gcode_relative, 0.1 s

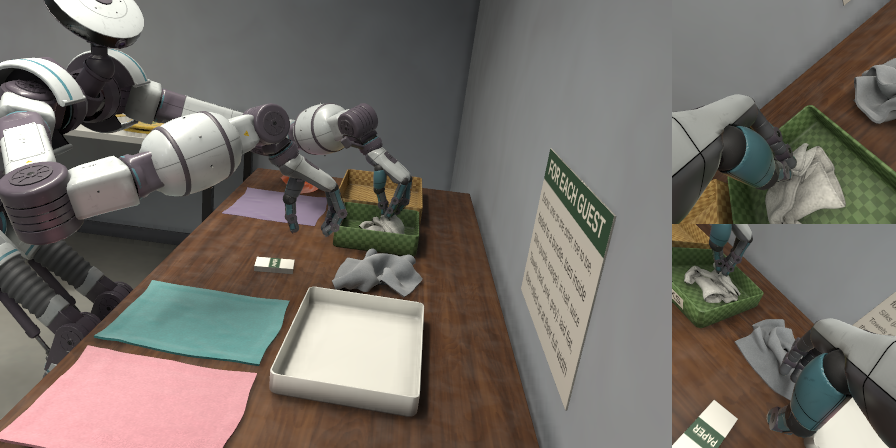R 791 -261 931, 0 -1 -100, 95 31 0, 49, tips 21 23 153, 30 93 154, 6 93 154. L 951 58 884, 0 0 -100, -98 18 0, 0, tips 18 -51 153, 32 -61 154, 5 -63 155. Base. Camera 982 -1565 1402, -10 94 -33, 99 13 9

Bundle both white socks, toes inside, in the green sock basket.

T2 G91 G1 X-2.7 Y-0.8 Z0.0
